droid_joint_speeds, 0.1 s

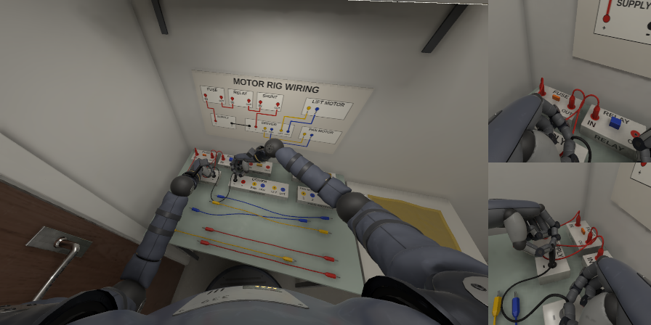R joints 42 19 -53 75 74 -58 3, 538 19 75, -38 37 -84, 77 64 -7, 0, tips 18 38 107, 19 52 108, 7 44 69, -10 41 62, -21 40 56. L joints 5 13 -18 104 3 -51 67, 569 120 80, 35 -56 -75, -87 -50 -4, 0, tips 17 -39 107, 19 -52 108, 7 -45 62, -10 -43 56, -22 -42 51. Torso joints 751. Base. Camera 126 -3 676, 62 -2 -78, -4 -100 0

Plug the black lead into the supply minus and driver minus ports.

[0.02, -0.02, -0.02, -0.04, -0.03, -0.02, 0.02, 1.00, 0.000, 0.000, 0.000, 0.000, 0.000, 0.000, 0.000, 0.000, 0.000, 0.000, 0.000, 0.000, 0.000, 0.000, 0.000, -0.01, 0.00, 0.00, -0.03, 0.00, 0.04, 0.00, 1.00, 0.000, 0.000, 0.000, 0.000, 0.000, 0.000, 0.000, 0.000, 0.000, 0.000, 0.000, 0.000, 0.000, 0.000, 0.000, 0.000, 0.000, 0.000, 0.00]
